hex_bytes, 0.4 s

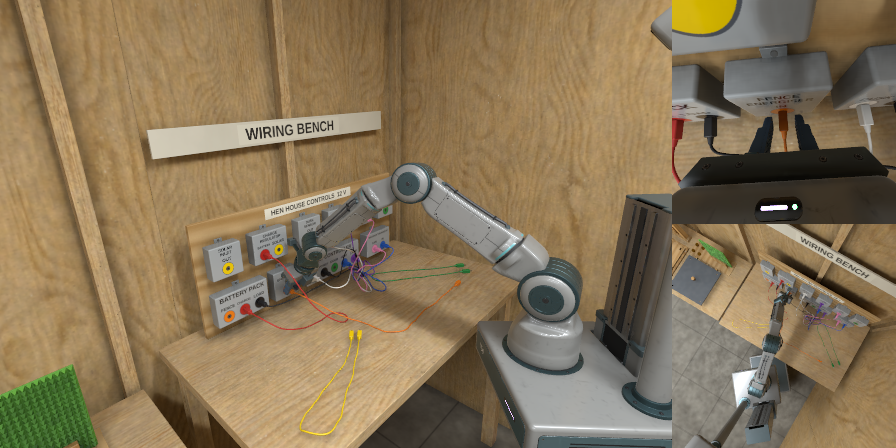R -176 579 1114, -41 81 41, 70 0 71, 31. Base. Camera 658, -2 31 95, 100 5 0

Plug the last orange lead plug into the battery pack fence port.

7ED977601800800800B88800800800
